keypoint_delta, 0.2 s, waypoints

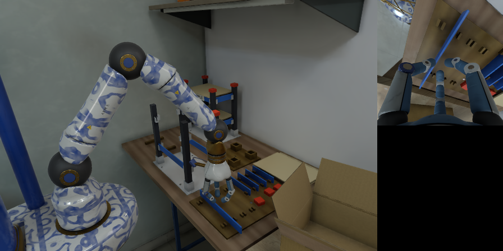R 60 592 739, 0 100 0, 87 0 50, 22, tips 0 -19 146, 16 10 146, -17 10 147. Base. Camera 649, -3 40 92, 100 7 0

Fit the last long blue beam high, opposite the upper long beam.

R499508500t500500500i500500500m501500500
